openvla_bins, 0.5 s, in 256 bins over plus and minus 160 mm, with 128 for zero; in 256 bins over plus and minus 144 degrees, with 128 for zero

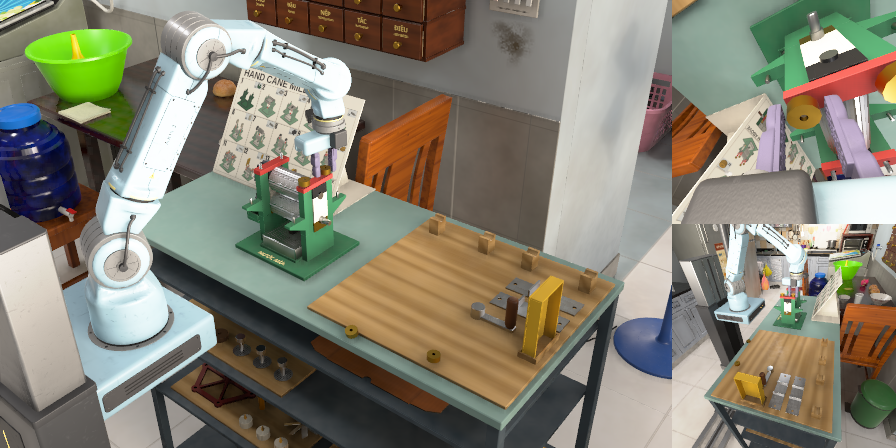R -13 -126 1646, 3 86 52, -79 34 -52, 32. Base. Camera 955, -3 -86 -52

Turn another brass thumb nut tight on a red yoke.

116 126 131 127 81 100 113 128 128 128
